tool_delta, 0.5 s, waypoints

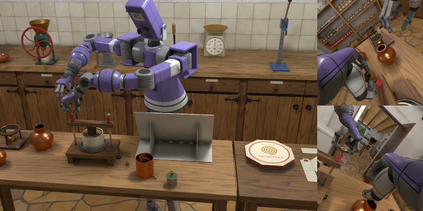R -556 857 1891, -13 89 -44, -31 -46 -84, 32, tips 15 23 125, 24 70 126, 6 70 125, -10 40 66. L -476 870 1730, -2 100 0, 99 2 -13, 14, tips 17 -26 107, 18 -66 108, 6 -45 63, -10 -43 56. Base. Camera 1959, -1 43 90, 100 2 0

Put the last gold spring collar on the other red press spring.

R500500500500500500501t500501500i500500500m500500500r500500499 L500500503500500500486t500494497i501509496m500500500r500500500 B500500500
